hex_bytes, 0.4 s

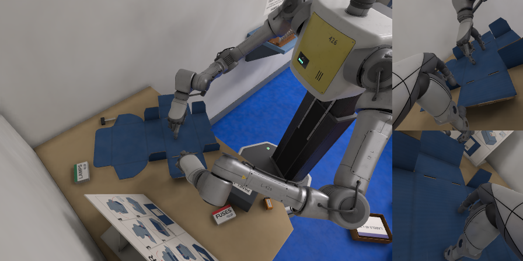R -44 796 666, 0 100 0, -35 0 -94, 51, tips 11 5 134, 17 97 136, 7 47 80, -11 44 71. L -1 741 426, -18 94 28, 51 34 -79, 29, tips 15 -20 121, 16 -82 124, 7 -47 80, -11 -44 71. Base. Camera 814, 3 77 64, 100 -4 0

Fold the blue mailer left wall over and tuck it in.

7FB7FC80280080080089D80080080080080080080080080080080080087073287F6AE81B857CB67FB7FB7FC8048327F08008047CF8008017DA7FF7FF7FD
